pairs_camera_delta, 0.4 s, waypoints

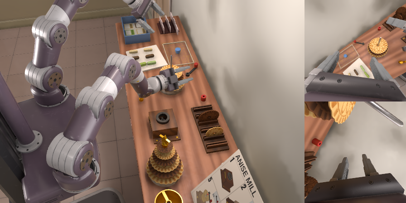R 159 -124 1294, 88 -31 35, -28 -95 -15, 43. L 18 -371 1353, 66 50 55, -45 86 -24, 94. Base. Camera 1035, -3 -68 -73

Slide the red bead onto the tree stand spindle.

R: position x=+25 y=+13 z=+7 rotation rx=+19.8 ry=-5.2 rz=+15.9 | L: position x=+0 y=+0 z=+0 | base forward=+0 left=+0 turn_left=+0.0
